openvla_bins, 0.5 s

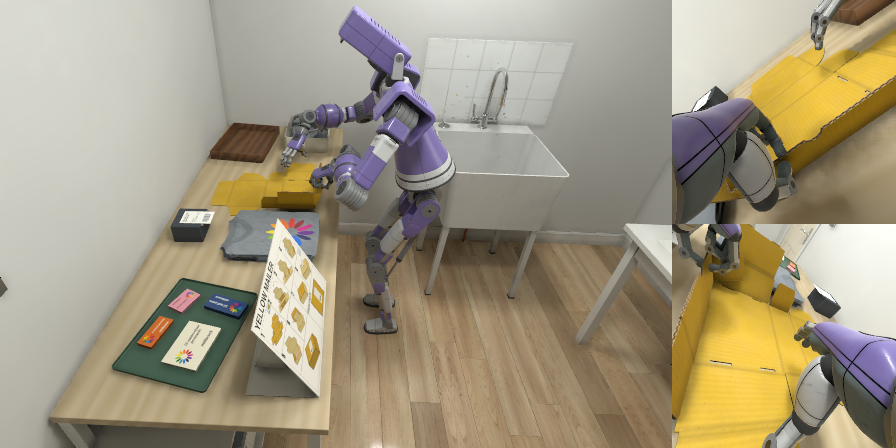R -188 -291 1939, -9 86 49, -45 41 -80, 96, tips 15 -36 106, 22 130 107, 4 130 108, -13 131 104. L -73 -149 1771, -13 79 60, 99 13 5, 1, tips 18 -34 106, 19 -55 107, 7 -45 63, -10 -42 56. Base. Camera 1796, 3 -80 -60

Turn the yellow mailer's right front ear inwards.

128 128 128 128 128 128 255 128 128 128 128 128 128 128 128 128 128 128 128 128 128 128 128 128 128 25 127 130 128 127 121 129 128 129 135 128 129 134 128 128 128
